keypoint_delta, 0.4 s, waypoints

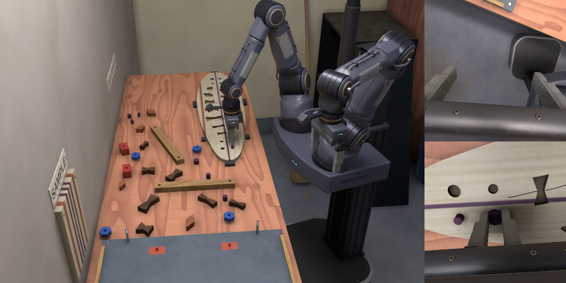R 57 1049 1639, 0 100 0, -10 0 100, 18. L 304 771 1102, 0 100 0, -33 0 95, 110. Base. Camera 1080, -1 54 84, 100 2 0

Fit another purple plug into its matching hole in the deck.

R500500500501499485499499515 L501500500499500499499500499 B500500500
